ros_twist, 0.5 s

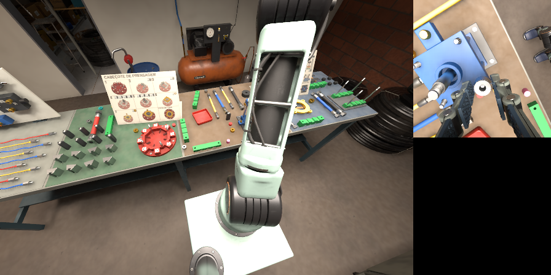R 469 -281 209, 0 0 -100, -97 25 0, 30. Base. Camera -10 116 701, 56 -15 -82, -26 -97 0

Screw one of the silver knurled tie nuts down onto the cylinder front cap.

twist: {linear: {x: 0.000, y: 0.000, z: 0.001}, angular: {x: 0.00, y: 0.00, z: -0.83}}
gripper: {position: 0.014}
cmd_vel: {linear: {x: 0.000, y: 0.000}, angular: {z: 0.000}}
